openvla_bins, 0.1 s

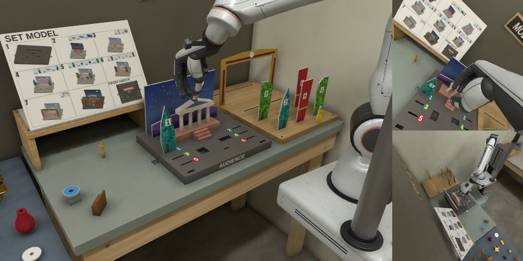R -18 -118 1060, 0 86 51, -59 -41 69, 19, tips 21 46 176, 34 86 177, 9 87 178, -14 57 93, -30 56 85. Base. Camera 1436, 1 -88 -48

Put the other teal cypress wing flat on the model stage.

147 124 135 127 128 128 35 128 128 128 128 128 128 128 128 128 128 128 128 128 128 128 128 128 128
